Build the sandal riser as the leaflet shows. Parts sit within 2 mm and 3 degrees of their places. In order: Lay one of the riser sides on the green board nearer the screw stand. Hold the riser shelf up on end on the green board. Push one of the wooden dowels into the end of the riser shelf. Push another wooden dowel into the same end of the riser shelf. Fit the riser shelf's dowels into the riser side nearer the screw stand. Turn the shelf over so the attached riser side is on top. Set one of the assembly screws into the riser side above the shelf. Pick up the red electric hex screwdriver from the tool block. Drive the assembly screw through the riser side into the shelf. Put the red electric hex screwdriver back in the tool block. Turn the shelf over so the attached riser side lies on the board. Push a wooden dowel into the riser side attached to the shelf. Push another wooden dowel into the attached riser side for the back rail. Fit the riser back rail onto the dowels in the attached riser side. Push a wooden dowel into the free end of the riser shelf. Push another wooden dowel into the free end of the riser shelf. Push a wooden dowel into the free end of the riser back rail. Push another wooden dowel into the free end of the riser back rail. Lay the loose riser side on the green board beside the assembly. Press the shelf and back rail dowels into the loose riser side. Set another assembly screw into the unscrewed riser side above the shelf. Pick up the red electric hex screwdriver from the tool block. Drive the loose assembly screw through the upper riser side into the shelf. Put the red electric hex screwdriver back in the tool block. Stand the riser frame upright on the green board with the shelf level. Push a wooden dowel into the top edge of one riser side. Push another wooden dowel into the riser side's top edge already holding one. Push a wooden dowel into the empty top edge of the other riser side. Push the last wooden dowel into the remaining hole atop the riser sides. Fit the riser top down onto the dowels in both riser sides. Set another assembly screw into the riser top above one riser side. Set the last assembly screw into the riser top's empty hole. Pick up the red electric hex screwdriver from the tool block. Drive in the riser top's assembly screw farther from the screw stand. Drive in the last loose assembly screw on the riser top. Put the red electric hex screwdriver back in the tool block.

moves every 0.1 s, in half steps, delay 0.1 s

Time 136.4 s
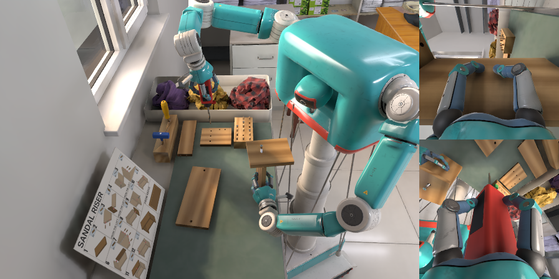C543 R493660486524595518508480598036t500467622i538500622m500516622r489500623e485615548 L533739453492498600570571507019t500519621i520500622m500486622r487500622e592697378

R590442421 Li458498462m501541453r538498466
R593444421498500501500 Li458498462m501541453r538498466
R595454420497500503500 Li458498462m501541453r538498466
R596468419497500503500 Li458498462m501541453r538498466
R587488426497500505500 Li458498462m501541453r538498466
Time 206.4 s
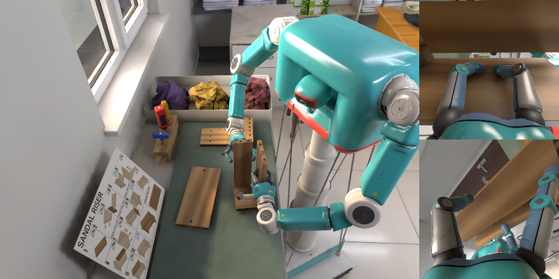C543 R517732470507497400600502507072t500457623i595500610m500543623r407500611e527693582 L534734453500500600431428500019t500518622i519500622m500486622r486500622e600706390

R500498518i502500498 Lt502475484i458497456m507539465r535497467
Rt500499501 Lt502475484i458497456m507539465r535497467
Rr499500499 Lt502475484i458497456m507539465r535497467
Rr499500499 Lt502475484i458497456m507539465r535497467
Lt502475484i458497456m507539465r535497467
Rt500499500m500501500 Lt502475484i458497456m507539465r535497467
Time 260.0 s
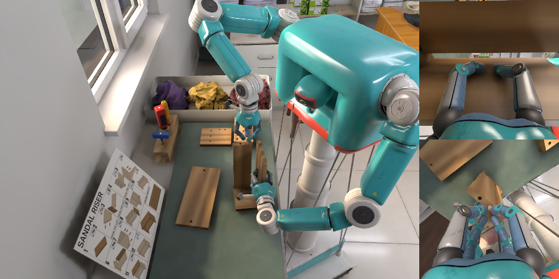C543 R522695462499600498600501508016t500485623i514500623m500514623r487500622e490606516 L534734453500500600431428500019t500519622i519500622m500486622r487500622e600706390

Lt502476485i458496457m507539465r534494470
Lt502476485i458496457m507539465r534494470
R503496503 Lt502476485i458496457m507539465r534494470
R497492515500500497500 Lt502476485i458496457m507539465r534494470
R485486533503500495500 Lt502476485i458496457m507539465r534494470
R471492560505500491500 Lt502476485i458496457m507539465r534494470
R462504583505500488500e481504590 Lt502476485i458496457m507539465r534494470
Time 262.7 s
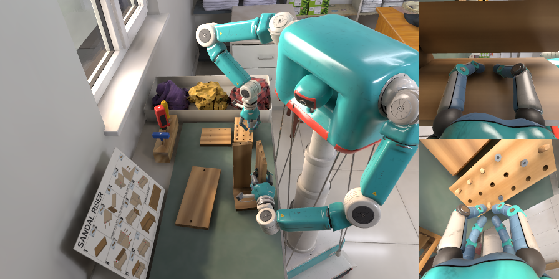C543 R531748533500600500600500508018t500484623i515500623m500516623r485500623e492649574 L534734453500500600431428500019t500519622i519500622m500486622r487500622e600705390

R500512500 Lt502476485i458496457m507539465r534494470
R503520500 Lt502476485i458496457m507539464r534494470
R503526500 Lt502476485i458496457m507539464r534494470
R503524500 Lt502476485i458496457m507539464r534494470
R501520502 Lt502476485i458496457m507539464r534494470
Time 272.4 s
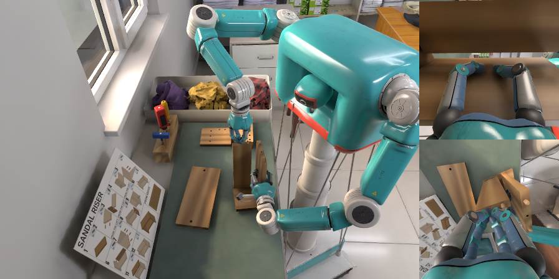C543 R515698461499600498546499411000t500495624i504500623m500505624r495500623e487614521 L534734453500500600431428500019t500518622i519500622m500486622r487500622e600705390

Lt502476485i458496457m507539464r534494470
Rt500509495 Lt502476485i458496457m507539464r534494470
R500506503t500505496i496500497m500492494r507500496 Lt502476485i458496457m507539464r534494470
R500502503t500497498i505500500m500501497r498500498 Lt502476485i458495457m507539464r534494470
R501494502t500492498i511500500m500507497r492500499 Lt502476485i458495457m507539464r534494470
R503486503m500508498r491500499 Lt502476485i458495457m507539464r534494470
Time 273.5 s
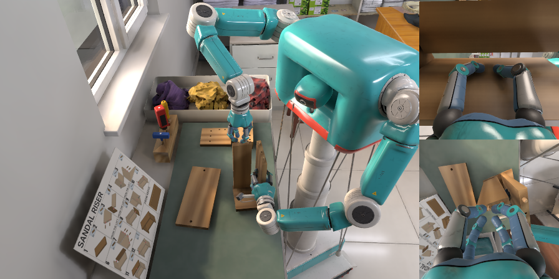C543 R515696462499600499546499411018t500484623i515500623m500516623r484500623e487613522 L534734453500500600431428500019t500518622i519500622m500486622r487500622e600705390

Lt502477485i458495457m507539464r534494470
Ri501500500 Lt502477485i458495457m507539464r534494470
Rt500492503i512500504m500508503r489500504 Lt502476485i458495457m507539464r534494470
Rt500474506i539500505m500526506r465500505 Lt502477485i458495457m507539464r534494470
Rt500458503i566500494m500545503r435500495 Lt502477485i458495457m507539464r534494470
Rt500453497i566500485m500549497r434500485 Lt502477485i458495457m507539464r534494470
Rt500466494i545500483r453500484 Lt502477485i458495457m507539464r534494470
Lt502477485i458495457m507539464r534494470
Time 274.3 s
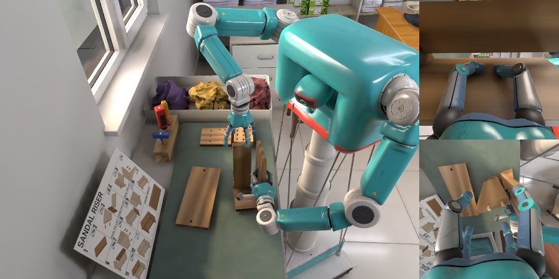C543 R515696462499600499546499411094t500446628i571500624m500553628r431500625e487613522 L534734453500500600431428500019t500519621i519500622m500486622r487500622e600705390

Rt500493498i508500494r489500492 Lt502477485i458495457m507539464r534494470
Ri507500494r493500494 Lt502477486i458495457m507539464r534494470
Lt502477486i458495457m507539464r534494470
R503496500t500501500 Lt502477486i458495457m507539464r534494470
R503488500 Lt502477485i458495457m507539464r534494470
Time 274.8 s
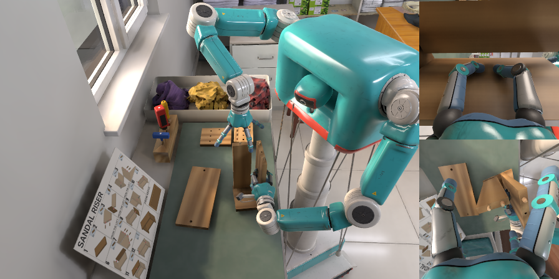C543 R515696462499600499546499411126t500427623i594500610m500572623r405500610e487613522 L534734453500500600431428500019t500519621i519500622m500486622r487500622e600705390

R500476503500502500500 Lt502477485i458495457m507539464r534494470
R493462511500508500500 Lt502477486i458495457m507539464r534494470
R489450522500518500500 Lt502477486i458495457m507539464r534494470
R479452543502534499500 Lt502477486i458495457m507539464r534494470
R468460562503548497500e501468571 Lt502477486i458495457m507539464r534494470
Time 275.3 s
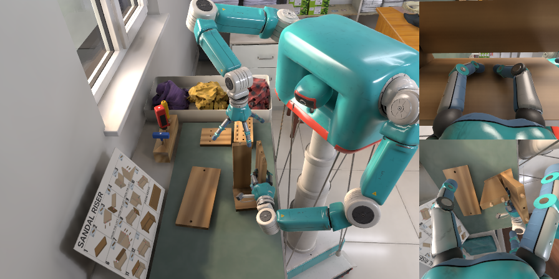C543 R514688464499600499540499408126t500428623i596500608m500572623r404500609e487609526 L534734453500500600431428500019t500519622i519500622m500486622r487500622e600705390

R462476577504558499500e502474581 Lt502477486i458495457m507539464r534494470
R462492583504562499500e504486584 Lt502477486i458495457m507539464r534494470
R465508583504564499500 Lt502477486i458495457m507539464r534494470
R468518581504564499500 Lt502477486i458495457m507539464r534494470
R471528578504564499500 Lt502477486i458495457m507539464r534494470
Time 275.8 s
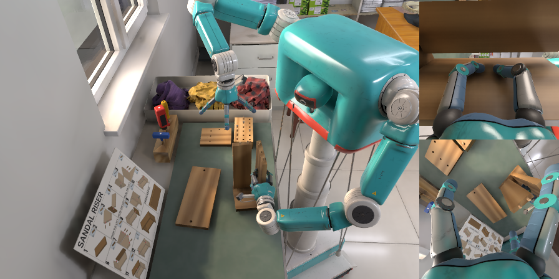C543 R504684483501600502488502401126t500428623i596500608m500572623r404500609e488603548 L534734453500500600431428500019t500519622i519500622m500486622r487500622e600705390

R474534576504564502500 Lt502477486i458495457m507539464r534494470
R477538570503564503500 Lt502477486i458495457m507539464r534494470
R479540566503562503500 Lt502477486i458495457m507539464r534494470
R479542563503562503500e512516547 Lt502477486i458495457m507539464r534494470
R483544561503564503500e511516542 Lt502477486i458495457m507539464r534494470
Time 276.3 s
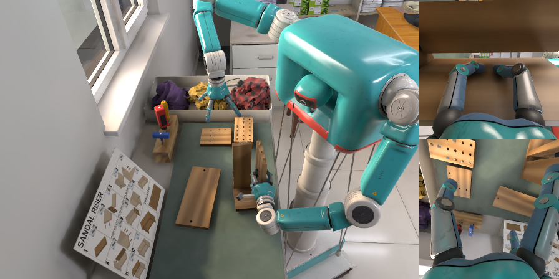C543 R497694503502600503435504424126t500428623i596500608m500572623r404500609e491608566 L534734453500500600431428500019t500519622i519500622m500486622r487500622e600705390

R484546557501564502500e512520540 Lt502477486i458495457m507539464r534494470
R485546554501564502500 Lt502477486i458495457m507539464r534494470
R486548550503564503500 Lt502477486i458495457m507539464r534494470
R488548549501564504500 Lt502477486i458495457m507539464r534494470
R490548547501564504500 Lt502477486i458495457m507539464r534494470
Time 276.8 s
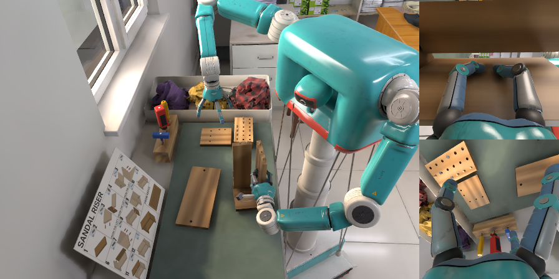C543 R492707518502600504403503475126t500428623i596500608m500572623r404500609e494614576 L534734453500500600431428500019t500519622i519500622m500486622r487500622e600705390

R491548543500564503500 Lt502477486i458495457m507539464r534494470
R492548540500564503500 Lt502477486i458495457m507539464r534494470
R493548539500564503500e505520516 Lt502477486i458495457m507539464r534494470
R495548538500564503500 Lt502477486i458495457m507539464r534494470
R495548535500562503500 Lt502477486i458495457m507539464r534494470
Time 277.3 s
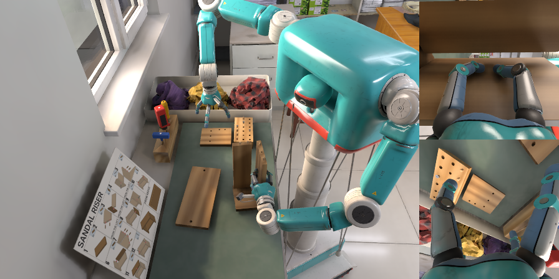C543 R489721529502600503406501534126t500428623i596500608m500572623r404500609e496621583 L534734453500500600431428500019t500519622i519500622m500486622r487500622e600705390

R495550532500564503500 Lt502477486i458495457m507539464r534494470
R494548531500564503500 Lt502477486i458495457m507539464r534494470
R497548528500564503500 Lt502477486i458495457m507539464r534494470
R499548527500564503500 Lt502477486i458495457m507539464r534494470
R500550526500564503500e500530503 Lt502477486i458495457m507539464r534494470
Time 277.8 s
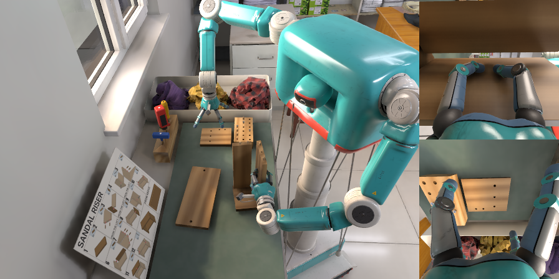C543 R488735538501600502441499581126t500428623i596500608m500572623r404500609e497629586 L534734453500500600431428500019t500519622i519500622m500486622r487500622e600705390

R499548521500562503500 Lt502477486i458495457m507539464r534494470
R501540517498554501500 Lt502477486i458495457m507539464r534494470
R501532514498544501500 Lt502477486i458495457m507539464r534494470
R502528512498538501500e518542519 Lt502477486i458495457m507539464r534494470
R502522509498530501500e536558538 Lt502477486i458495457m507539464r534494470
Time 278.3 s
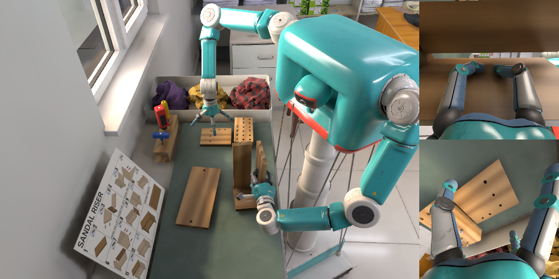C543 R487747543500600500490500599126t500428623i596500608m500572623r404500609e498637587 L534734453500500600431428500019t500519622i519500622m500486622r487500622e600705390

R502514509498522501500e540554540 Lt502477486i458495457m507539464r534494470
R501506507501512502500e523530522 Lt502477486i458495457m507539464r534494470
Lt502477486i458495457m507539464r534494470
Lt502477486i458495457m507539464r534494470
Lt502477486i458495457m507539464r534494470
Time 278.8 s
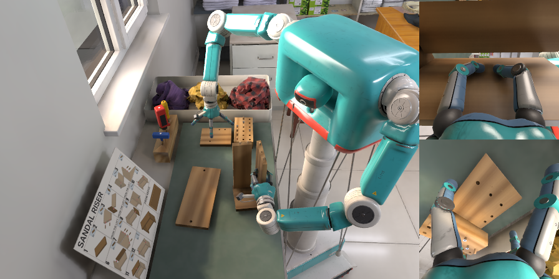C543 R487751545500600500507500600126t500428623i596500608m500572623r404500609e504647593 L534734453500500600431428500019t500519622i519500622m500486622r487500622e600705390

R502500499 Lt502477486i458495457m507539464r534494470
R500506497 Lt502477486i458495457m507539464r534494470
R502514496 Lt502477486i458495457m507539464r534494470
R502528493497498500500 Lt502477486i458495457m507539464r534494470
R499538493 Lt502477486i458495457m507539464r534494470
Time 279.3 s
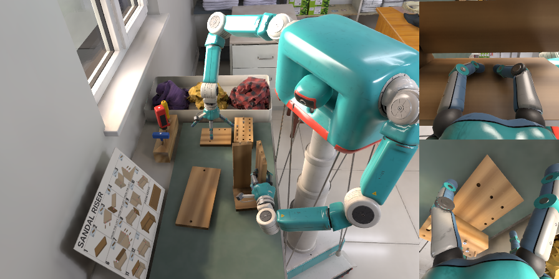C543 R487754544500600500507500600126t500428623i596500608m500572623r404500609e504648592 L534734453500500600431428500019t500519622i519500622m500486622r487500622e600705390

R499542496 Lt502477486i458495457m507539464r534494470
R500540497 Lt502477486i458495457m507539464r534494470
R502534499e508536494 Lt502477486i458495457m507539464r534494470
R502524499e512532498 Lt502477486i458495457m507539464r534494470
R501514502 Lt502477486i458495457m507539464r534494470
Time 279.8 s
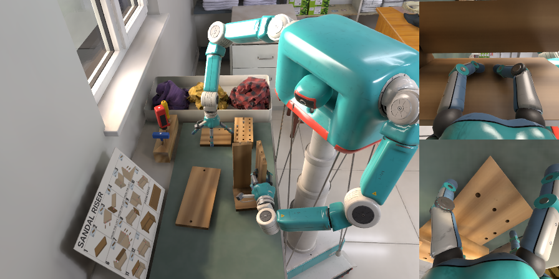C543 R487765543500600499506501600126t500428623i596500608m500572623r404500609e504657589 L534734453500500600431428500019t500519622i519500622m500486622r487500622e600705390

R500508500 Lt502477486i458495457m507539464r534494470
R500502500 Lt502477486i458495457m507539463r534494470
Lt502477486i458495457m507539463r534494470
Lt502477486i458495457m507539463r534494470
Lt502477486i458495457m507539463r534494470
Rt500505500m500495500 Lt502477486i458495457m507539463r534494470
Rt500510501m500492501 Lt502477486i458495457m507539463r534494470
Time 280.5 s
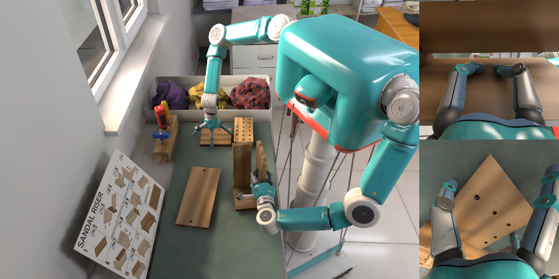C543 R487767542500600499506501600126t500428623i596500608m500572623r404500609e505660589 L534734453500500600431428500019t500519622i519500622m500486622r487500622e600705390

Rt500512503i498500502m500482504r502500502 Lt502477486i458495457m507539463r534494470
Rt500501500i501500500m500498500r499500500 Lt502477486i458495457m507539463r534494470
Rt500506501i499500501m500487502r501500501 Lt502477486i458495457m507539463r534494470
Rt500524501i496500503m500463500r502500502 Lt502477486i458495457m507539463r534494470
Rt500541498i495500505m500441491r505500504 Lt502477486i458495457m507539463r534494470
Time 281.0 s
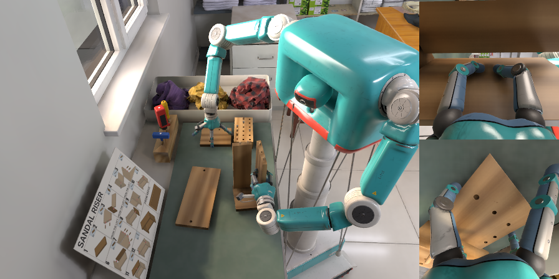C543 R487766543500600499506501600116t500435624i595500609m500564624r405500609e505660589 L534734453500500600431428500019t500519622i519500622m500486622r487500622e600705390

Rt500543497i495500504m500438488r506500505 Lt502477486i458495457m507539463r534494470
Rt500544495i496500503m500437485r506500505 Lt502477486i458495457m507539463r534494470
Ri496500503r505500504 Lt502477486i458495457m507539463r534494470
Ri495500503m500436485r506500504 Lt502477486i458495457m507539463r534494470
Rr506500504 Lt502477486i458495457m507539463r534494470
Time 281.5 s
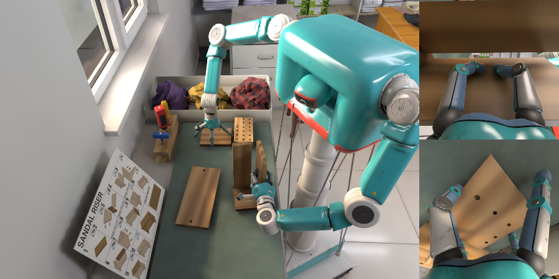C543 R487766542500600499506501600113t500438624i588500616m500564624r409500613e505660589 L534734453500500600431428500019t500519622i519500622m500486622r487500622e600705390

Lt502477486i458495457m507539463r534494470
R500496500t500541496i496500503m500438487 Lt502477486i458495457m507539463r534494470
R500490500t500540496i494500503m500439488 Lt502477486i458495457m507539463r534494470
R497480500t500539496i495500503m500440488 Lt502477486i458495457m507539463r534494470
R493466501t500539497i499500500m500441489r506500504 Lt502477486i458495457m507539463r534494470
R491458502t500538497i499500500m500442489r506500503 Lt502477486i458495457m507539463r534494470
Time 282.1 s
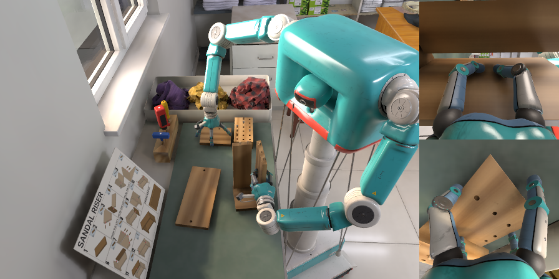C543 R486764542500600499506501600113t500438624i579500621m500564624r414500616e505659590 L534734453500500600431428500019t500519622i519500622m500486622r487500622e600705390

R494464502m500443490r506500503 Lt502477486i458495457m507539463r534494470
R497474500t500537498i497500501r505500503 Lt502477486i458495457m507539463r534494470
Rt500542496i496500502m500439487r506500503 Lt502477486i458495457m507539463r534494470
R500492500t500543496m500438486 Lt502477486i458495457m507539463r534494470
R501496502t500544496i498500501r503500501 Lt502477486i458495457m507539463r534494470
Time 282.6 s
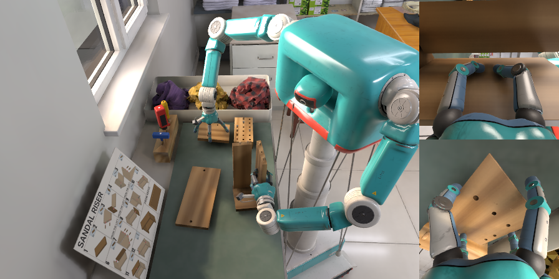C543 R485758542500600499506501600113t500437624i577500621m500563624r422500621e505654591 L534734453500500600431428500019t500519622i519500622m500486622r487500622e600705390

Rt500544495r502500501 Lt502477486i458495457m507539463r534494470
R502494499 Lt502477486i458495457m507539463r534494470
R501488494 Lt502477486i458495457m507539463r534494470
R499476483497498500500 Lt502477486i458495457m507539463r534494470
R496456464494496499500 Lt502477486i458495457m507539463r534494470
R498436444492496499500 Lt502477486i458495457m507539463r534494470
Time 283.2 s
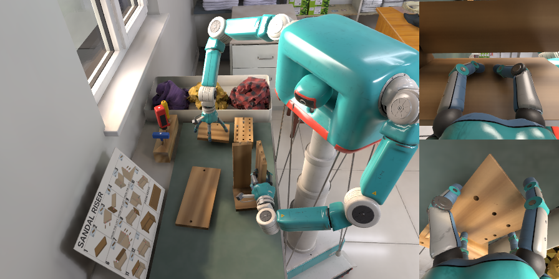C543 R485756541500600498506502600113t500437624i575500622m500563624r424500622e504653591 L534734453500500600431428500019t500519622i519500622m500486622r487500622e600705390

R505426424487492497500 Lt502477486i458495457m507539463r534494470
R516428412485490497500e479478481 Lt502477486i458495457m507539463r534494470
R534442405485488497500e480496475 Lt502477486i458495457m507539463r534494470
R552462406486488496500e495540478 Lt502477486i458495457m507539463r534494470
R567488417492490494500e521596485 Lt502477486i458495457m507539463r534494470
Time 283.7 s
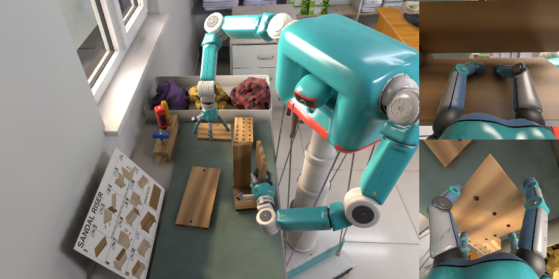C543 R488739520502599487498513599113t500437624i575500622m500563624r424500622e500648588 L534734453500500600431428500019t500519622i519500622m500486622r487500622e600705390

R574506432496492495500e541626484 Lt502477486i458495457m507539463r534494470
R578522441502494496500e557640472 Lt502477486i458495457m507539463r534494470
R588538443506496495500e567642453 Lt502477486i458495457m507539463r534494470
R595552448512496493500e573632438 Lt502477486i458495457m507539463r534494470
R592562458518498493500e574612429 Lt502477486i458495457m507539463r534494470
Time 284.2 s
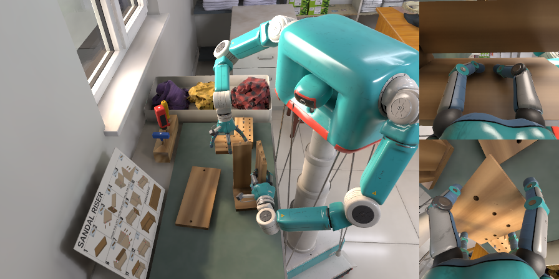C543 R508743501508599486491514599113t500437624i575500622m500563624r424500622e511680580 L534734453500500600431428500019t500519622i519500622m500486622r487500622e600705390

R577564468519498495500e571586435 Lt502477486i458495457m507539463r534494470
R558560479516498495500e565564447 Lt502477486i458495457m507539463r534494470
R535546489512500496500e552544465 Lt502477486i458495457m507539463r534494470
R516528497e536524484 Lt502477486i458495457m507539463r534494470
R503512500e519510495 Lt502477486i458495457m507539463r534494470
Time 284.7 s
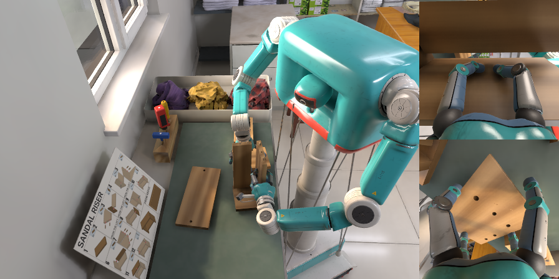C543 R525759494514599501491500600113t500437624i575500622m500563624r424500622e529702565 L534734453500500600431428500019t500519622i519500622m500486622r487500622e600705390

Lt502477486i458495457m507539463r534494470
R500498500 Lt502477486i458495457m507539463r534494470
Lt502477486i458495457m507539463r534494470
Lt502477486i458495457m507539463r534494470
R501498502 Lt502477486i458495457m507539463r534494470
R503502500e510506497 Lt502477486i458495457m507539463r534494470
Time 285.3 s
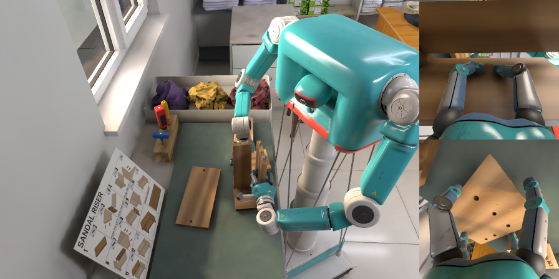C543 R526761494514599502491500600113t500437624i575500622m500563624r424500622e532703565 L534734453500500600431428500019t500519622i519500622m500486622r487500622e600705390

R503510500e518510493 Lt502477486i458495457m507539463r534494470
R502516499e519512492 Lt502477486i458495457m507539463r534494470
R502516499e518510493 Lt502477486i458495457m507539463r534494470
R500514500e518510493 Lt502477486i458495457m507539463r534494470
R501510502502498499500e518508493 Lt502477486i458495457m507539463r534494470
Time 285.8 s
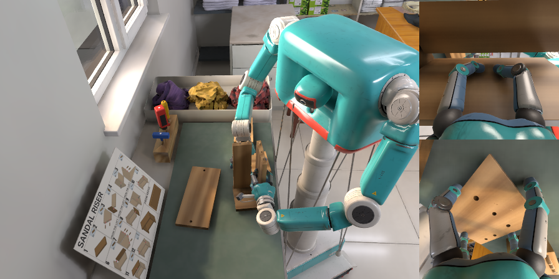C543 R526765494514599502491500600113t500437624i575500622m500563624r424500622e536706563 L534734453500500600431428500019t500519622i519500622m500486622r487500622e600705390

R501510502e518508493 Lt502477486i458495457m507539463r534494470
Lt502477486i458495457m507539463r534494470
Lt502477486i458495457m507539463r534494470
R501508502501500494500 Lt502477486i458495457m507539463r534494470
Lt502477486i458495457m507539463r534494470
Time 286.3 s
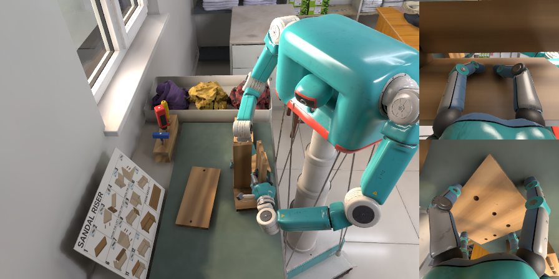C543 R526766494512599502490499600113t500437624i576500621m500563624r424500622e539707563 L534734453500500600431428500019t500519622i519500622m500486622r487500622e600705390

R500506503t500542497m500440488 Lt502477486i458495457m507539463r534494470
R500506503t500520502m500469501 Lt502477486i458495457m507539463r534494470
Rt500499500i499500500m500500501 Lt502477486i458495457m507539463r534494470
Rt500499500m500502500 Lt502477486i458495457m507539463r534494470
Rt500498500m500503500 Lt502477486i458495457m507539463r534494470
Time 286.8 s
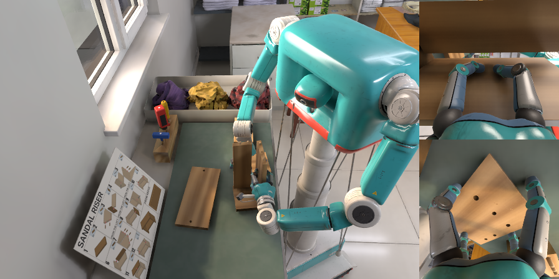C543 R526766494512599501490500600116t500435624i577500621m500565624r424500622e539707563 L534734453500500600431428500019t500519622i519500622m500486622r487500622e600705390

Rt500497500i499500501m500503500 Lt502477486i458495457m507539463r534494470
R500506503t500492500i505500498m500505500r493500497 Lt502477486i458495457m507539463r534494470
Rt500493500i511500494m500505500r488500493 Lt502477486i458495457m507539463r534494470
Rt500496500i512500493r488500493 Lt502477486i458495457m507539463r534494470
Ri519500487r490500493 Lt502477486i458495457m507539463r534494470
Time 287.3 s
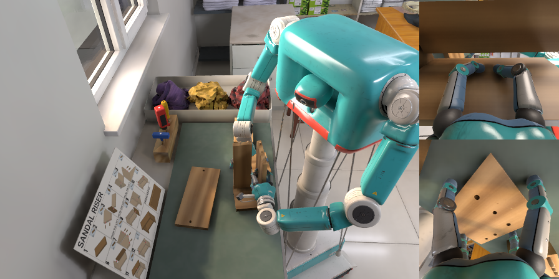C543 R526766494512599502490500600126t500427624i582500619m500572624r417500618e539707563 L534734453500500600431428500019t500519622i519500622m500486622r487500622e600705390

Ri516500488r490500493 Lt502477486i458495457m507539463r534494470
Ri513500489r492500493 Lt502477486i458495457m507539463r534494470
Ri504500496m500500499r494500495 Lt502477486i458495457m507539463r534494470
Ri499500501 Lt502477486i458495457m507539463r534494470
Ri497500503 Lt502477486i458495457m507539463r534493470
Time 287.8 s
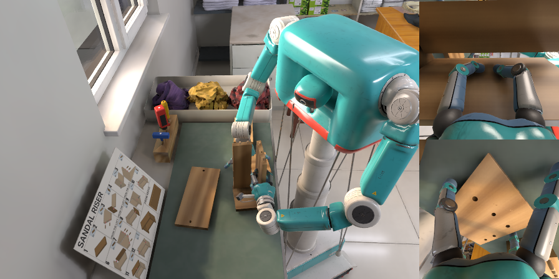C543 R526767494514599502490499600126t500427624i599500605m500572624r405500610e539707562 L534734453500500600431428500019t500519622i519500622m500486622r487500622e600705390

Lt502477486i458495457m507539463r534493470
R502492499i498500502m500501500 L500490500t502477486i458495457m507539463r534493470
R500482500 L500482500t502477486i458495457m507539463r534493470
R501468504 L497466503502500496500t502477486i457495456m507539463r534493470
R499454511t500500499 L493448504501498489500t502477486i458495457m507539463r534493470
